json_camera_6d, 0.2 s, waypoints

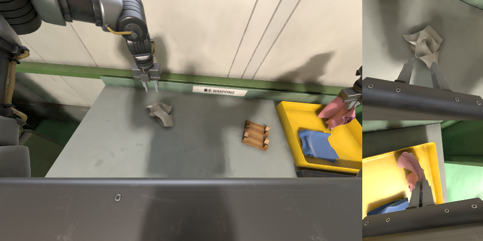R 816 -70 581, 50 51 70, 86 -17 -48, 3. L -139 -153 579, 0 53 85, 100 5 -3, 37. Base. Head 0 58. Camera 602, 0 -53 -85
{"right": {"position": [0.816, -0.070, 0.581], "rotation": [0.126, -0.842, 0.525, 0.859, -0.172, -0.483], "gripper": 0.003}, "left": {"position": [-0.139, -0.153, 0.579], "rotation": [0.058, -0.848, 0.527, 0.998, 0.049, -0.032], "gripper": 0.037}, "base": [0.000, 0.000, 0.000], "head": [0.001, 1.012]}

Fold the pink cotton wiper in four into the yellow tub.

{"right": {"position": [0.796, -0.064, 0.594], "rotation": [0.134, -0.842, 0.523, 0.855, -0.169, -0.490], "gripper": 0.003}, "left": {"position": [-0.139, -0.153, 0.579], "rotation": [0.058, -0.848, 0.527, 0.998, 0.048, -0.033], "gripper": 0.037}, "base": [0.000, 0.000, 0.000], "head": [0.000, 1.012]}
